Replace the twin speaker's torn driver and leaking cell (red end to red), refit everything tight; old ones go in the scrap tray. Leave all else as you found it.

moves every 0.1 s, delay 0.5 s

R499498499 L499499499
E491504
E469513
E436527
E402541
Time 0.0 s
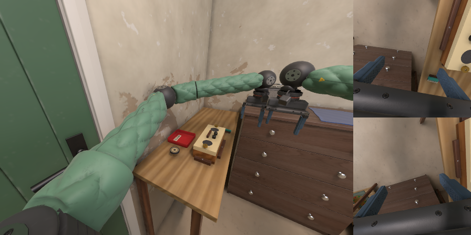C523 R605562356500600500418500557110e668525248 L608570397500600500418500557110e483533388 E534522

E374553
R499499499 E356560
E353561
E362557
E385548
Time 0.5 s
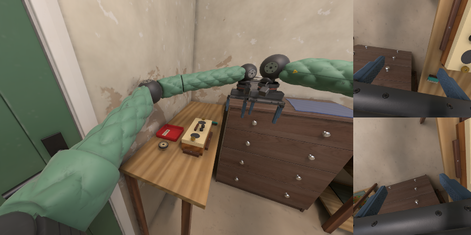C526 R584560370500600500410500544110e662524273 L582569412500600500410500544110e459531384 E526526

L500498499 E418534
hold
hold
hold
hold
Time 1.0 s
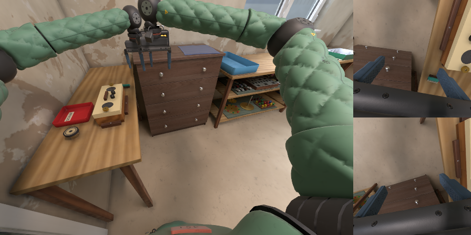C544 R466553392500600500404500473110e589516371 L436561421500600500404500473110e363524319 E484543

hold
hold
hold
B500498501
B501491506
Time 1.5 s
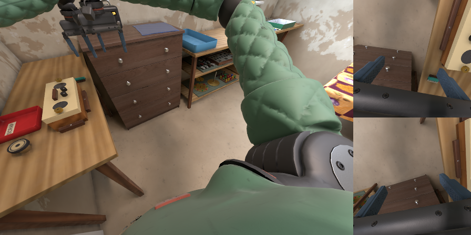C549 R430551382500600500412500453110e555514388 L395559404500600500412500453110e346522288 E472549

B504481514
B506469522
B508458529
B510449535
B511443539
B512440541
B513439542
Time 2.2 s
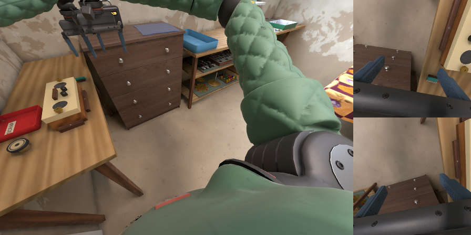C549 R430551382500600500412500453110e556514389 L395559404500600500412500453110e347522289 E472549

B512441541
B511444539
B510449535
B508458529
B506469521
